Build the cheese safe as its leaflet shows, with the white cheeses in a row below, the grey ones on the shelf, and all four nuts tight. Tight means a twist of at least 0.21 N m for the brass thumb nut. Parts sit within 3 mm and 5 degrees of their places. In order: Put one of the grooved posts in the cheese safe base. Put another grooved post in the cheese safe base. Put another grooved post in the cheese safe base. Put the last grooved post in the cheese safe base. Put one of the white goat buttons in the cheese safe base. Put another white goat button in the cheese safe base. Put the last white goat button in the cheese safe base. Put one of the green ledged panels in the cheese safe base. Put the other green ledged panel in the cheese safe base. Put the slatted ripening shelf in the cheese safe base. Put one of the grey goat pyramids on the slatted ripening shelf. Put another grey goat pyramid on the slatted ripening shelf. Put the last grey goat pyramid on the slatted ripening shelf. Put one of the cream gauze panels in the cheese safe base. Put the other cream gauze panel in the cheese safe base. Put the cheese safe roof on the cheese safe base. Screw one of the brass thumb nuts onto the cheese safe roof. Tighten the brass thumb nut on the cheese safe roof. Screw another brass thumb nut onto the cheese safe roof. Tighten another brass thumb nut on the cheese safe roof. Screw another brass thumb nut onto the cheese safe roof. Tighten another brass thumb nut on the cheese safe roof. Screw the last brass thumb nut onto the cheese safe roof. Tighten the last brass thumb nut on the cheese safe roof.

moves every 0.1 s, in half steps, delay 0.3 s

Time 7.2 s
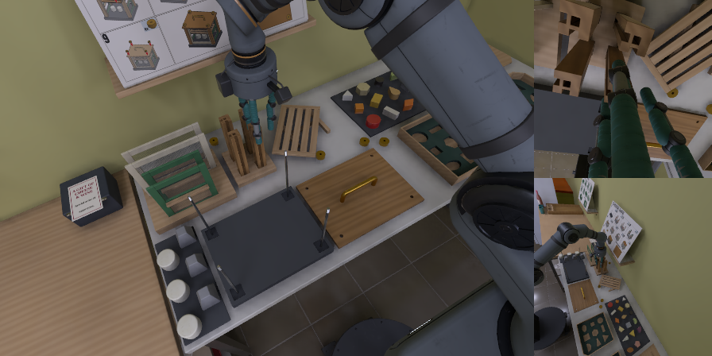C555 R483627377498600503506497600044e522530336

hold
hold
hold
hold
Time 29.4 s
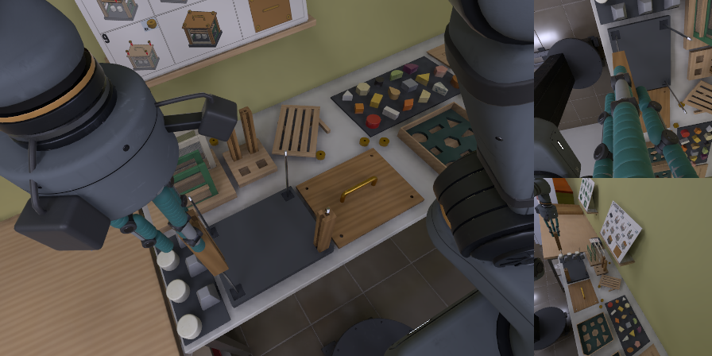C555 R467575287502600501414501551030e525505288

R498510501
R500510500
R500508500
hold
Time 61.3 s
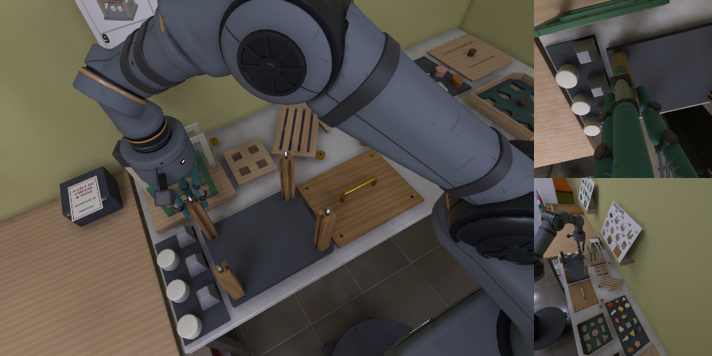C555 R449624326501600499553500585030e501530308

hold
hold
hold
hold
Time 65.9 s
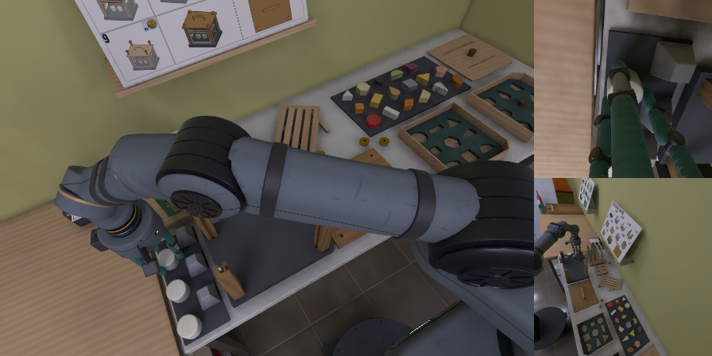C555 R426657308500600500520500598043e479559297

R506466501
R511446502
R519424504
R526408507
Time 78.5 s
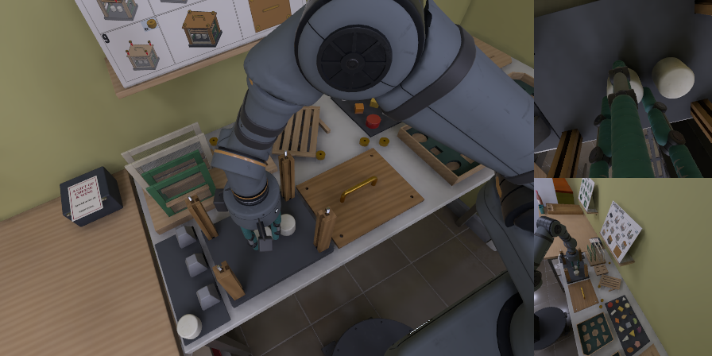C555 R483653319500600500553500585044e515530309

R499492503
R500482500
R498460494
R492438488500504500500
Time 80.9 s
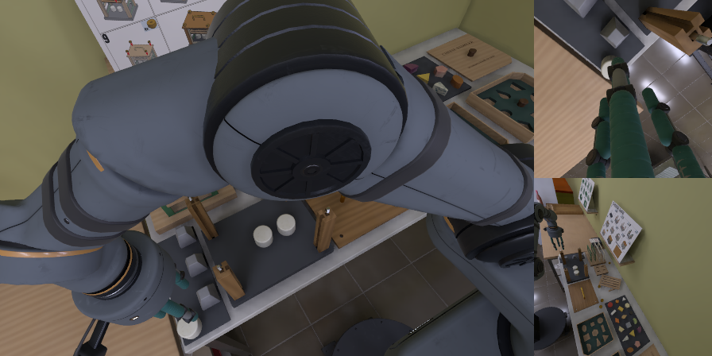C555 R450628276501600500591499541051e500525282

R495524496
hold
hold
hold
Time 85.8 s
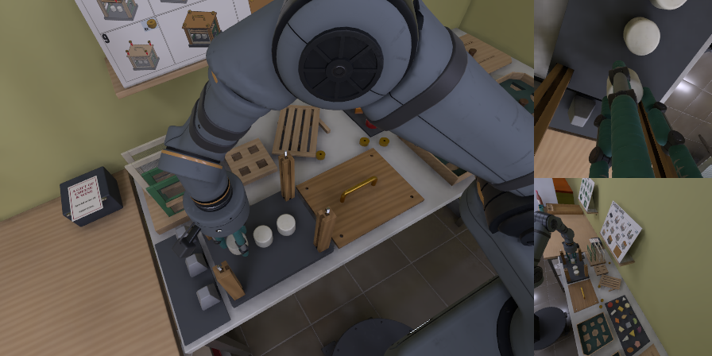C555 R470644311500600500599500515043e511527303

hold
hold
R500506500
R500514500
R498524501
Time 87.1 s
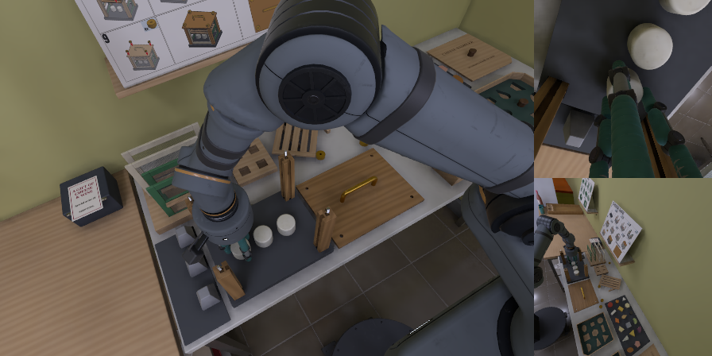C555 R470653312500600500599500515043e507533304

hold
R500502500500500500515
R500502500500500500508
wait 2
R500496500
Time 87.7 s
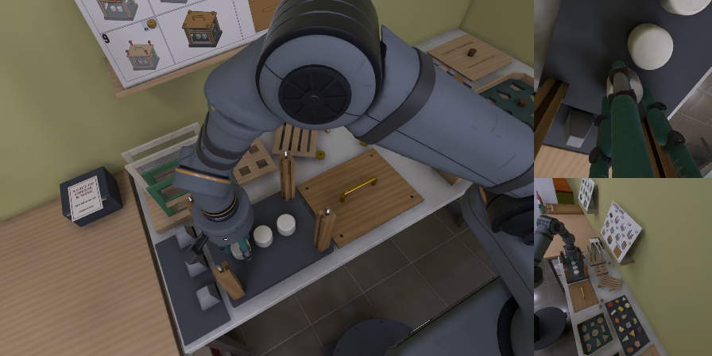C555 R470653312500600500599500515043e507533304

R500488500
R498472501500498500500
R498448504501492502500
R497426509502482506500
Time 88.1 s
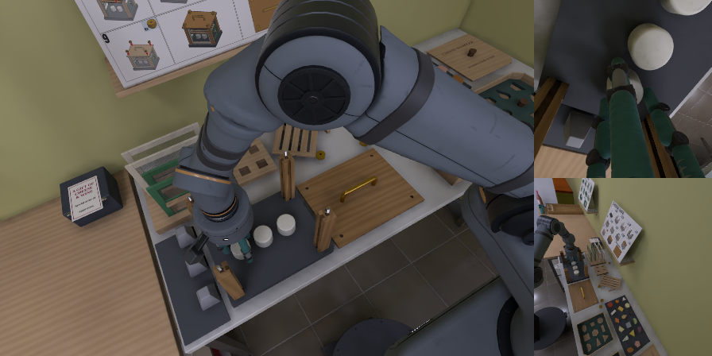C555 R470653312500600500599500515051e507533304

R495408515503470508500
R493398519504462509500
R491396520505458511500
R486400523503456512500
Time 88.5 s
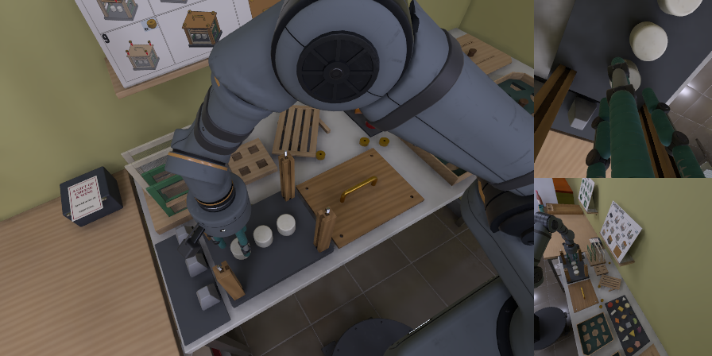C555 R470642313498600501598502521051e512526304

R480408528502454511500
R466428539500454512500
R448456553499454513500
R434482564499456513500
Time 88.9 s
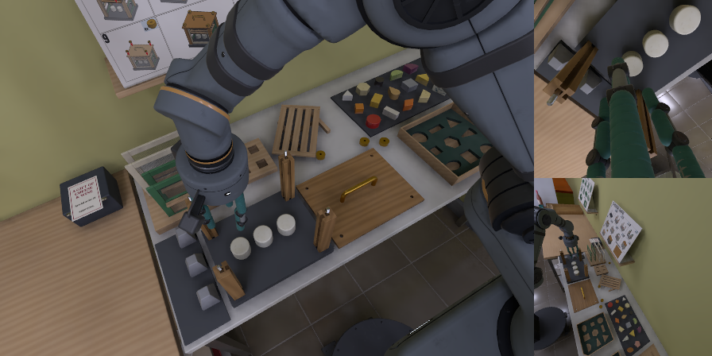C555 R468620317488599502586509550051e525514304

R423502569499460513500
R422516567498470511500
R425530561498480508500
R438534548
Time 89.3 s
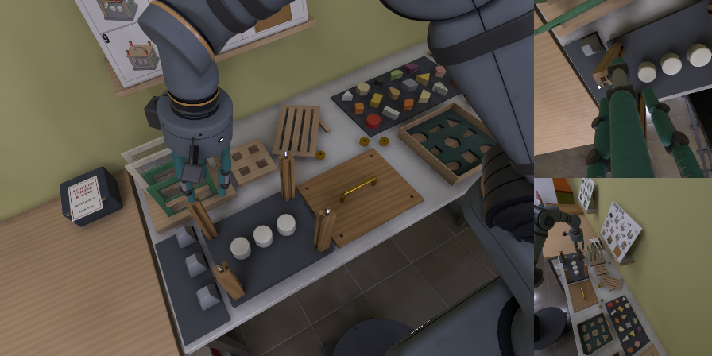C555 R458609328479598497564516576051e525515310

R456530531
R473518517502500503500
hold
R498502501
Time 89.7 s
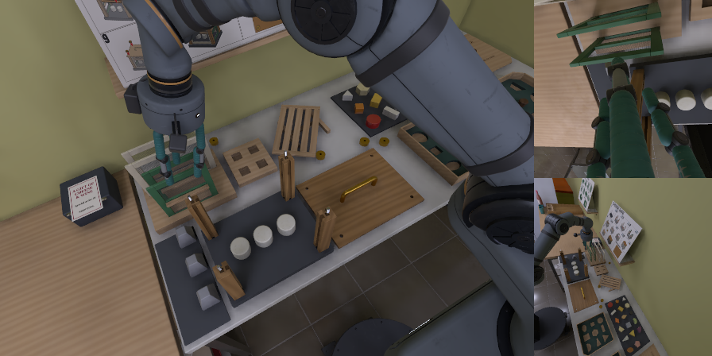C555 R443614340476597491550520585051e512528320

R500500500
R500500500500500500500
hold
hold
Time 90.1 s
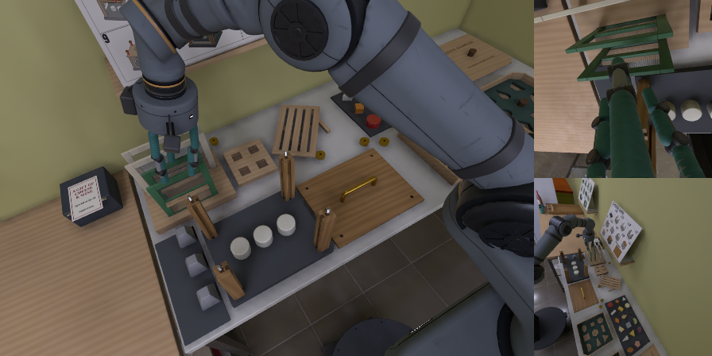C555 R440616343475596492549520585051e509531321

R496508501500500500482
R493516500
R487528499
R487536499
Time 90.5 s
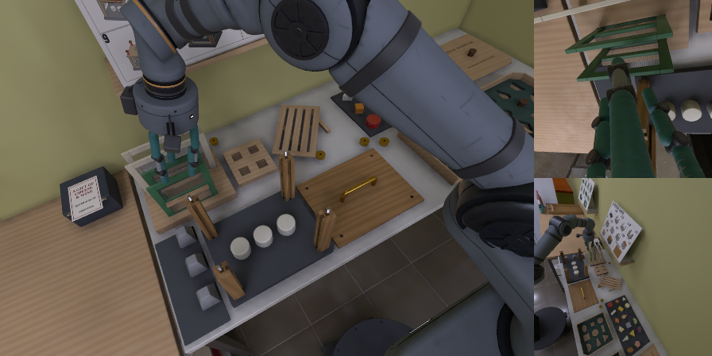C555 R440617343475596492549520585051e509531321

R490538499
R493534500
R494522499
R496514498
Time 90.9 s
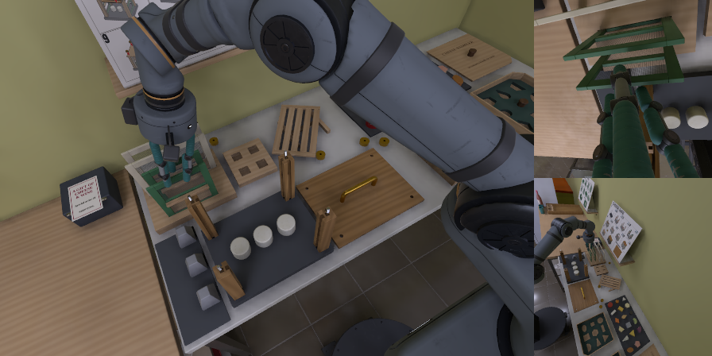C555 R438623342475596492549520585033e506534321

hold
hold
hold
R500500500500502500467
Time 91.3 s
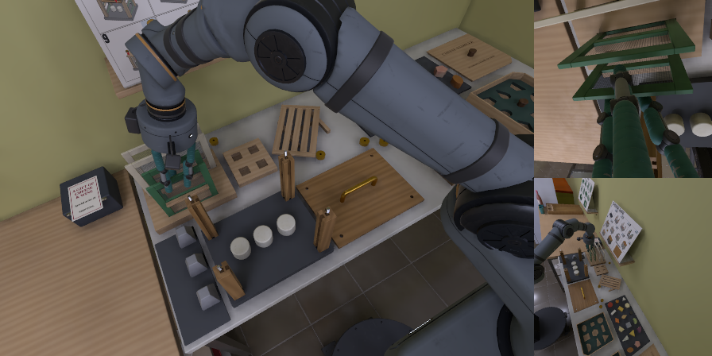C555 R437627342475596492549520585033e504537322

R498502501
hold
R500500500
hold
hold
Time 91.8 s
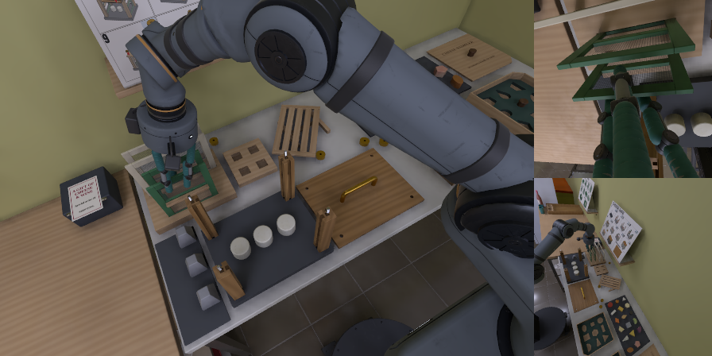C555 R437628342475596492550520584028e504537321

R501498502
hold
hold
hold
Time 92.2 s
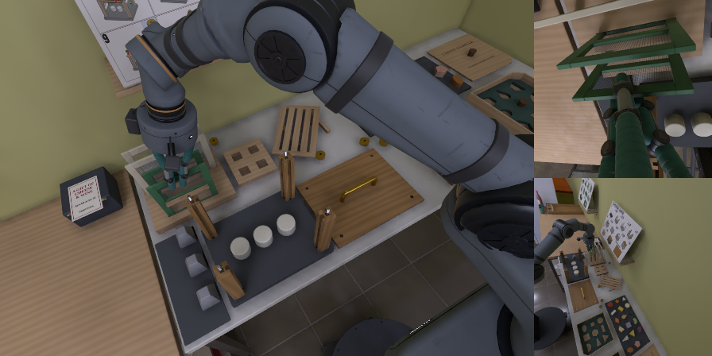C555 R437628342475596492550520584012e504537321

R500496500
R500490500
R500482500
R500474500
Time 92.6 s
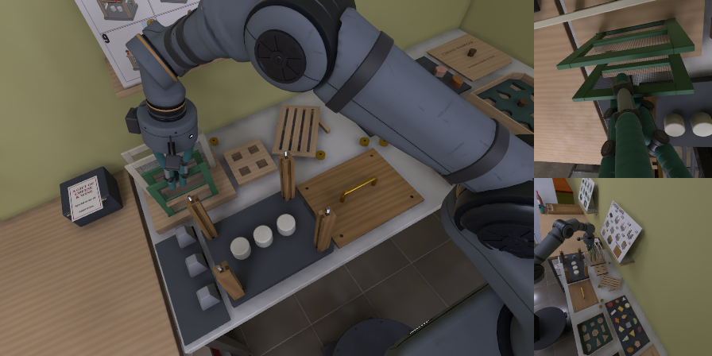C555 R437627342475596492550520584012e504537322

R499468498
R501462497
R506448487e515478490
R510432479
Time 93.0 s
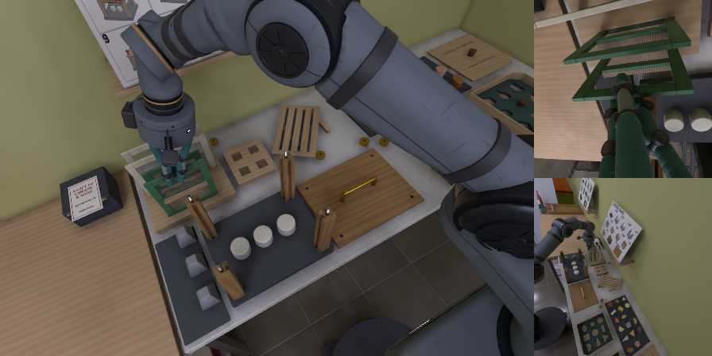C555 R437623342475596492550520584012e505535321

R516416473
R517408467
R516404463
R518404462
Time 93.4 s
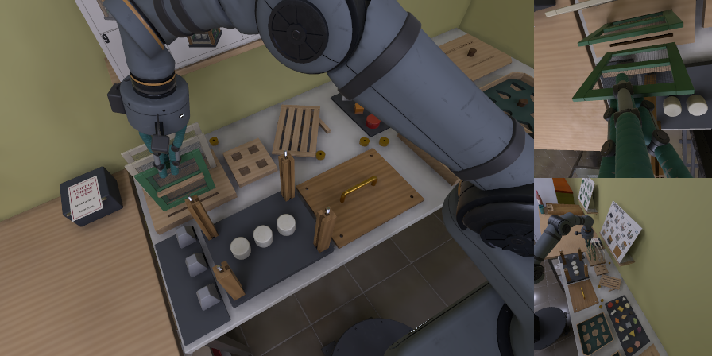C555 R438610339474596493550520584012e508530319

R519406466
R519406466501496497500
R519416464501486497500
R519432456499472498500
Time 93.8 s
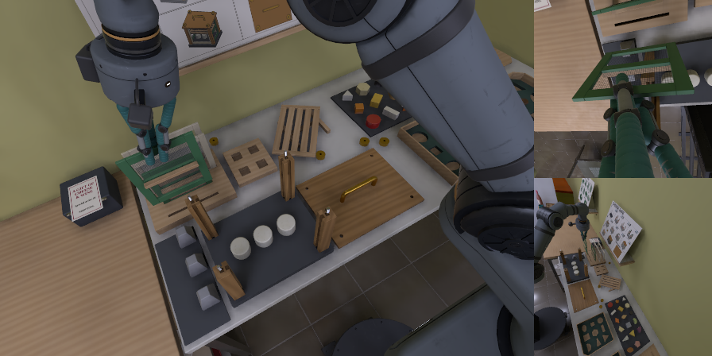C555 R442590332474596493550520584012e514519313

R523458454496448498500
R524480453496428498500
R525494450498414497500
R527500449498406497500
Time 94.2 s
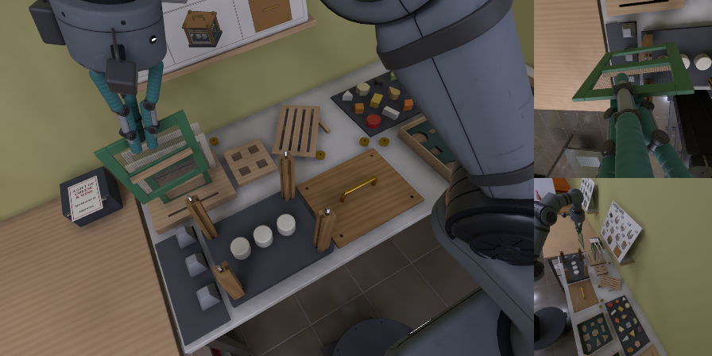C555 R446573323476596489537520591012e517513308

R529502445497404495500
R529504450498404494500
R525508458499406496500
R520514465499416496500
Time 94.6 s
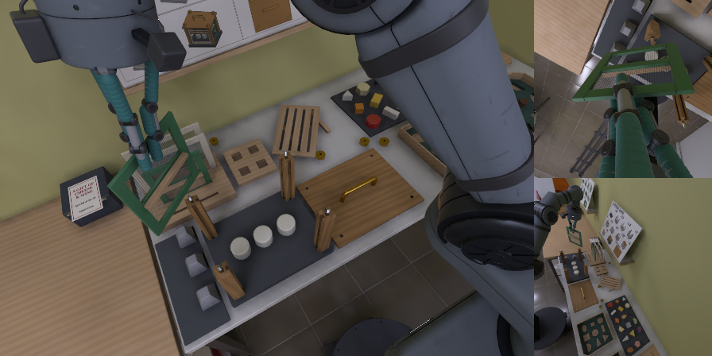C555 R452571313489597477476520595012e513514307

R514516477499436496500
R508516490501456497500
R502510496499476498500
hold
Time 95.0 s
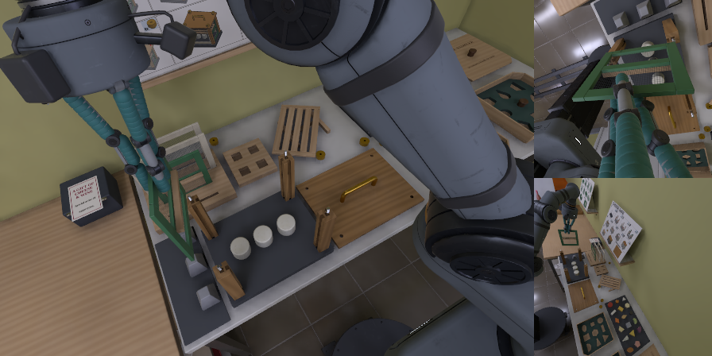C555 R457573305508597475424522562012e505517303

hold
hold
R506502501
R512504504502500499500
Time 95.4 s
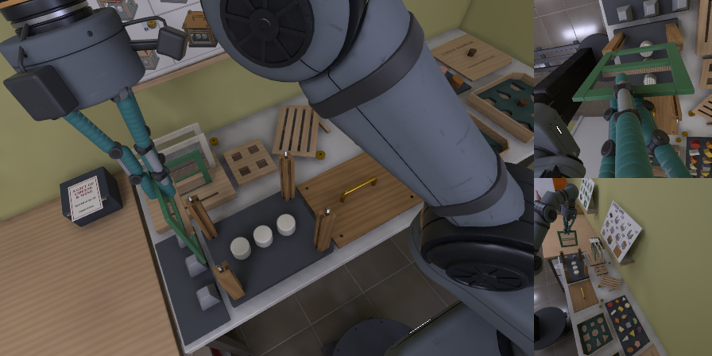C555 R458575304512596477416523550012e502518301

R516508506
R518514505
R513522506
R507528503
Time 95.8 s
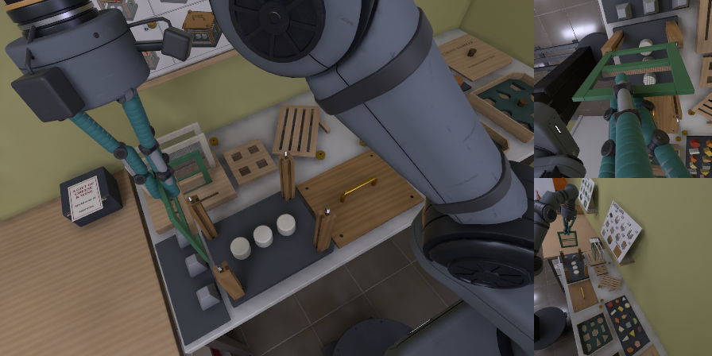C555 R459575305513597478416523550012e503517301

R503528501
R499522498
R500516500
R502512499
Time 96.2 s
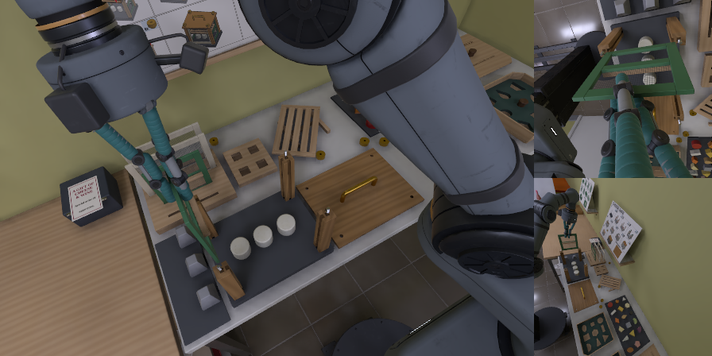C555 R462581305513597477416523550012e507516302

R501508502
R500504500
R500502500
hold
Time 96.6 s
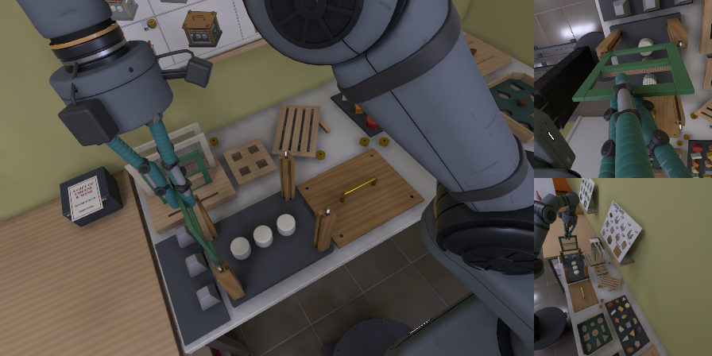C555 R462584305513597477416523550012e508517303

hold
R500512500
R500528500
R500550500e504516509
R500566500
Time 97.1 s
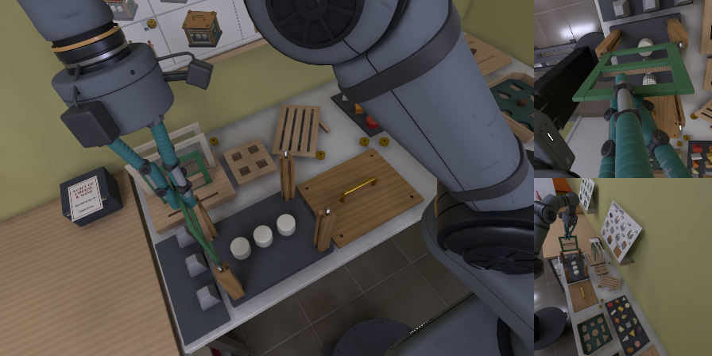C555 R461584305513597478416523550012e508517303

R500578500
R500582500
R500582500
R500580500
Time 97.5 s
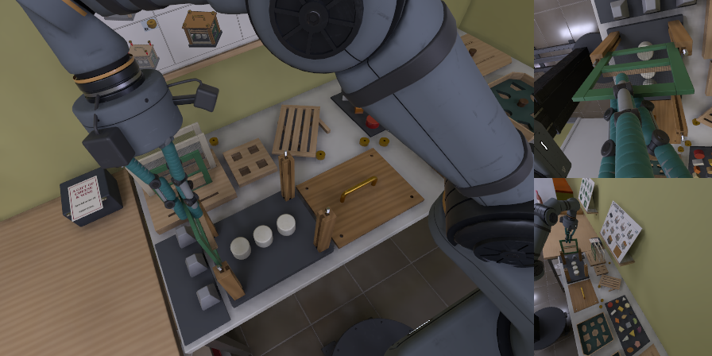C555 R461594305513597478416523550011e508520304

R500572500
R500560500
R500542500
R500526500
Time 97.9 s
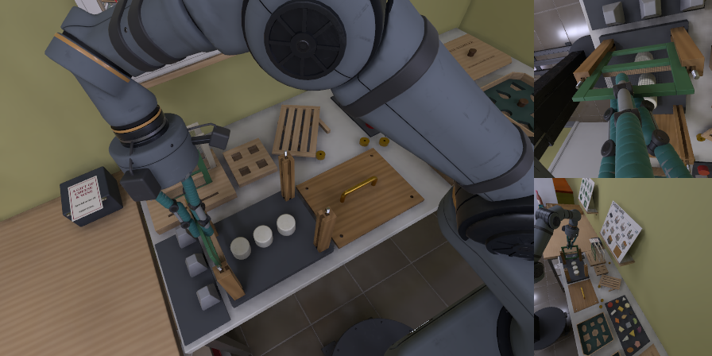C555 R461612305513597477416523550011e506525306

R500516500
R500510500
hold
hold
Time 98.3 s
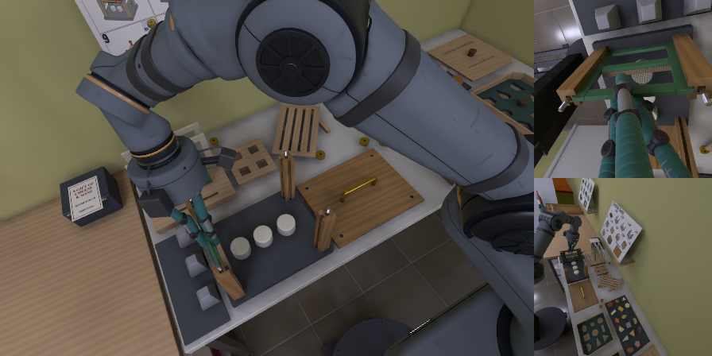C555 R461622305513597477416523550011e504529307

R498502501500498500500
hold
R500500500500500500500
hold
hold
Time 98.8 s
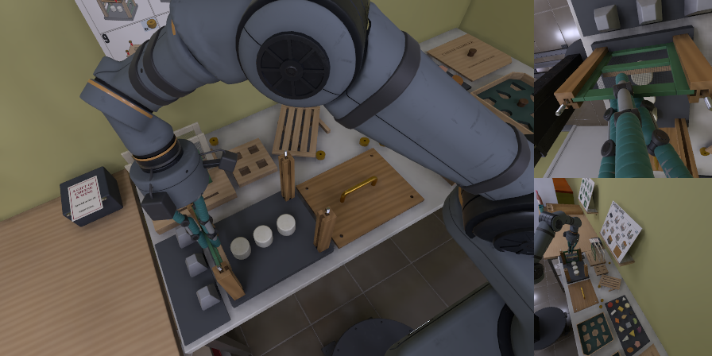C555 R461623305512597478416522550011e504529307

hold
R498500501500500500514
R498500501500500500513
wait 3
R500496500
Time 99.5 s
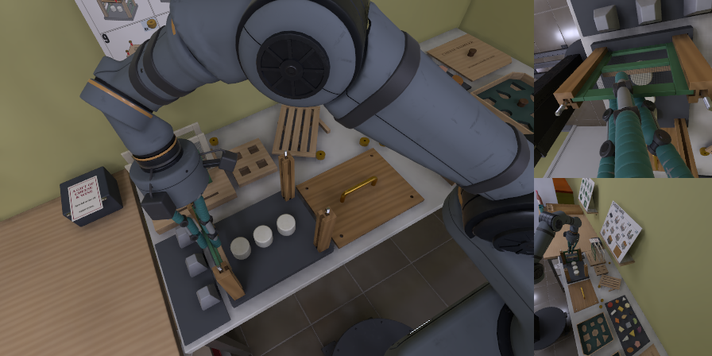C555 R461623305512597478416522550019e504529307

R499488503
R497468509500502500500
R492450517501506502500
R491444534503520505500
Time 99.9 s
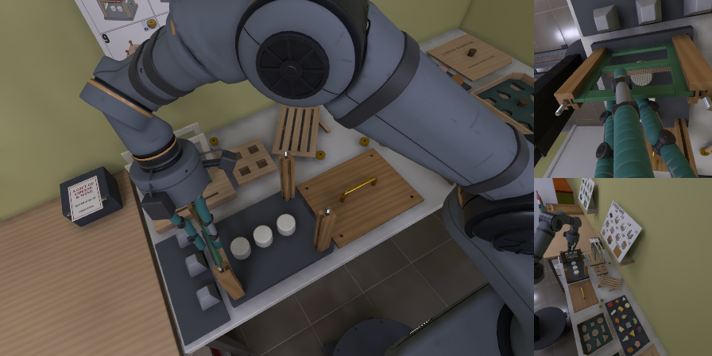C555 R461623305513597478416522550025e504529307

R488444551504540509500
R481458570506562513500
R471474581508578516500
R459492584513584516500
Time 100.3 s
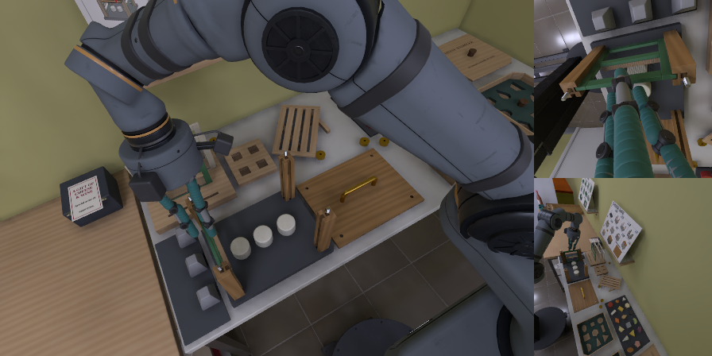C555 R460614309509597478419520556025e507525308

R448504582517588515500
R439516575520588513500
R436524570521586510500
R436530566523584506500
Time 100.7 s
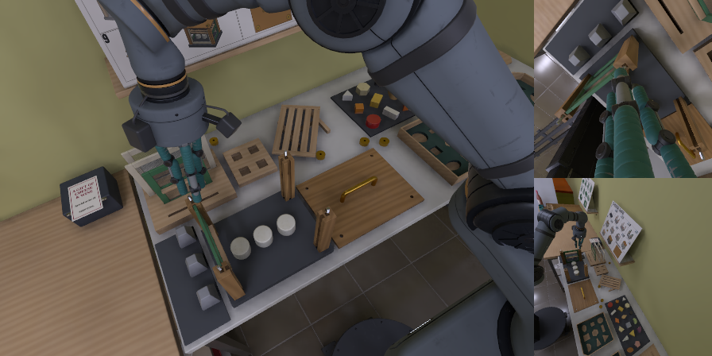C555 R454607326488598485458509590025e515522314

R441534563524580504500
R452528548518564502500
R469518532513544501500
R485510517510522501500e474526493
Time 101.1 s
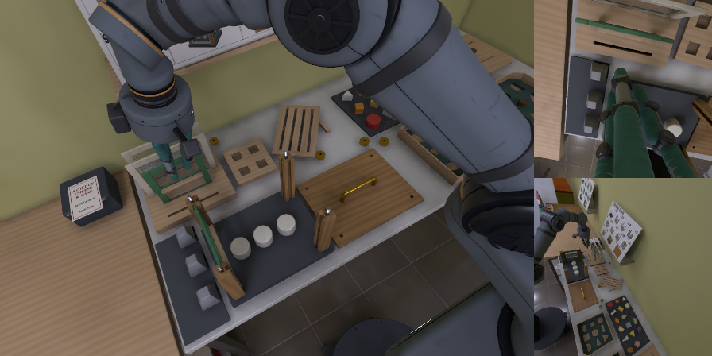C555 R442612342480598510521494598025e509525312

hold
R498500501503500501500
hold
R499502498500500500512
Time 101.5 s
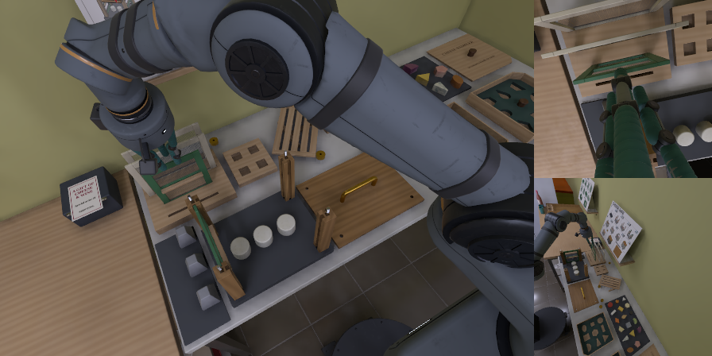C555 R434616349486596525553486583025e499533310

R498504501
R496508505
R493518507
R492530510
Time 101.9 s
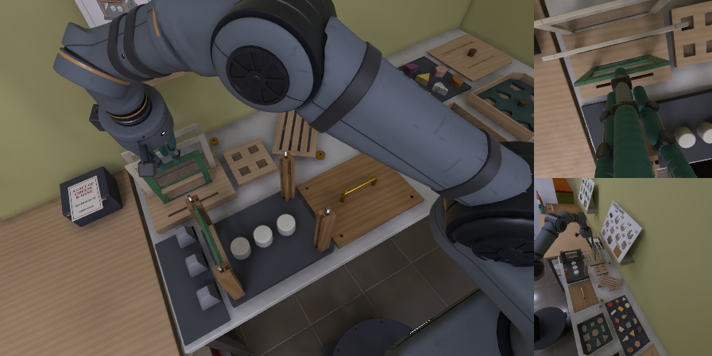C555 R434616349486596526554485583025e499533310

R492532510
R495528508
R498518504
R501512502
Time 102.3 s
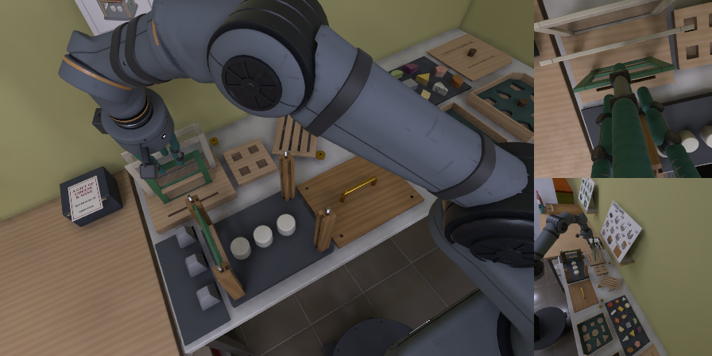C555 R433620351486596526554485583037e497536311

hold
hold
hold
R498500501500500500475
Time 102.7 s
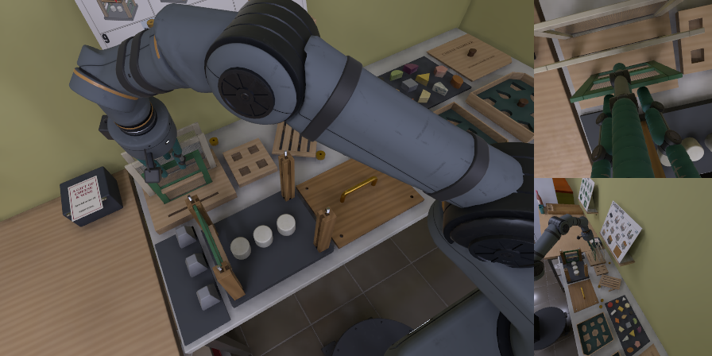C555 R432625352486596526554485583037e496539312

hold
hold
hold
hold
hold
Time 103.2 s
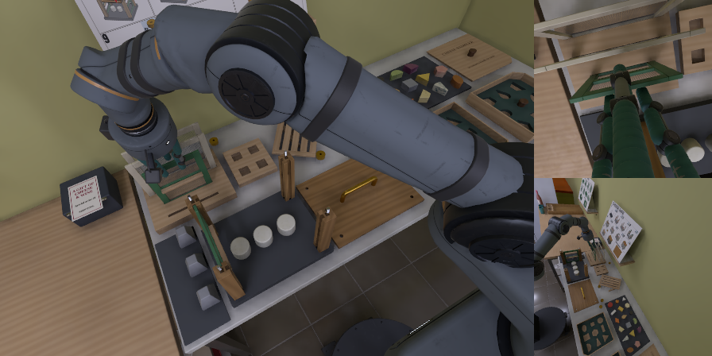C555 R432625352486596526554485583031e496539312

R500498500
R500494500500500500494
R501490497
R501488497
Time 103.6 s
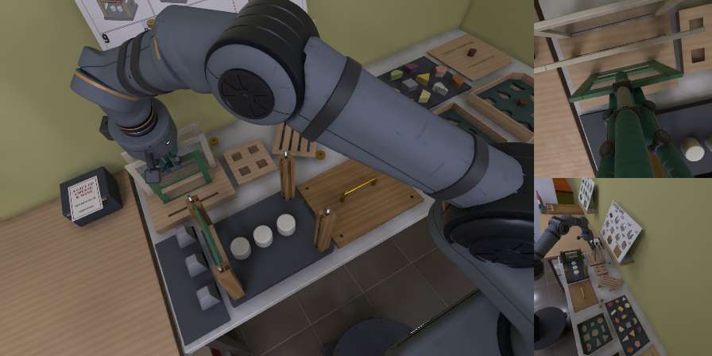C555 R432625352486596526554485583016e495539312

R503488493
R503490491500500500500
R506490487496500498500
R509492485495500496500
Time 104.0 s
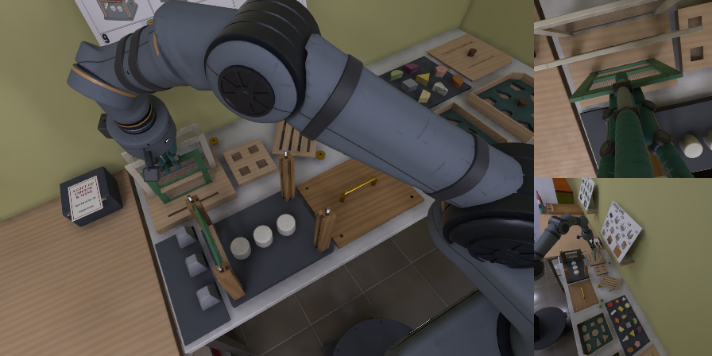C555 R433623351487596525554486583015e496538312

R510492482495500496500
R511492481496500498507
R509488485496500498500
R508486490
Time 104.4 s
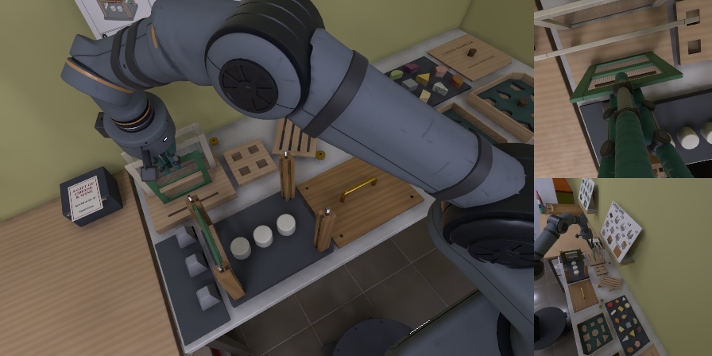C555 R434621348488597523553487584014e496536311

R503488493
R501492497
hold
R500498500
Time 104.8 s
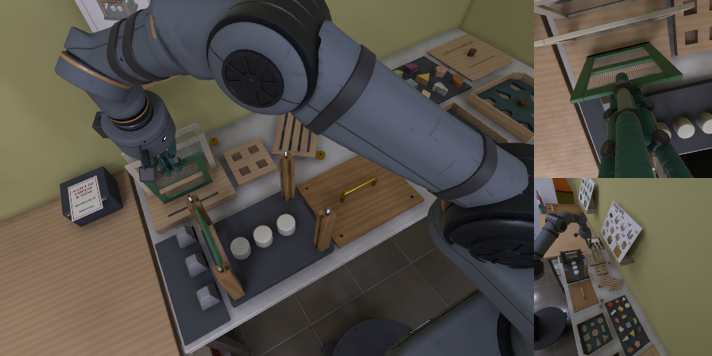C555 R436619345489597520553489584013e498534310

hold
hold
R511488498498508501490
R524474494497518499500
R543452486496528498500
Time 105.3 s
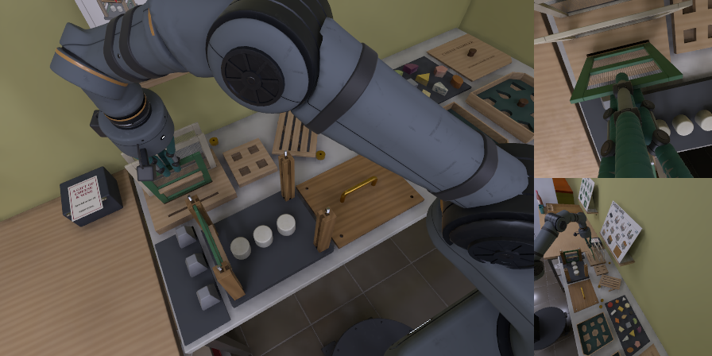C555 R436618345490597520553488584013e498533310

R557438482495538496500
R567428478493546497500
R571424477493550497500
R574422478491550497500
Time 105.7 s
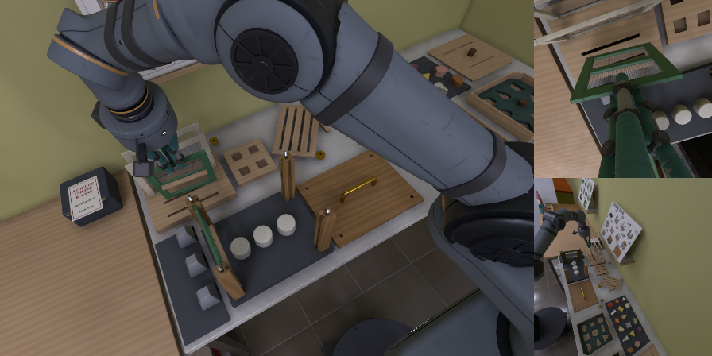C555 R441612343492598520563490577012e501528309

R573422476491550497500
R571424477492550498500
R571424477492550498500
R574424478492550498500
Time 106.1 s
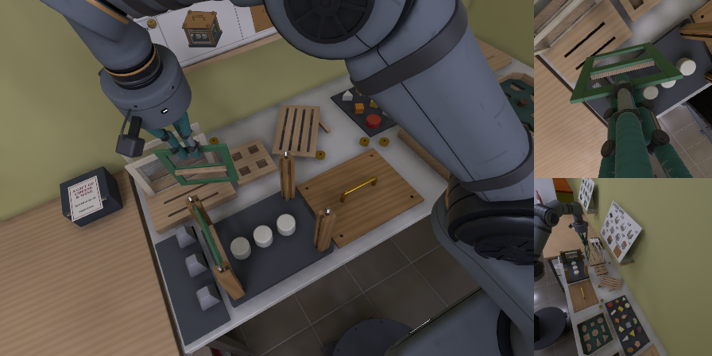C555 R456596339498599516586493551012e512517306

R572428479493550500500
R580442484493550500500
R589460490493550500500
R597480499494550502500
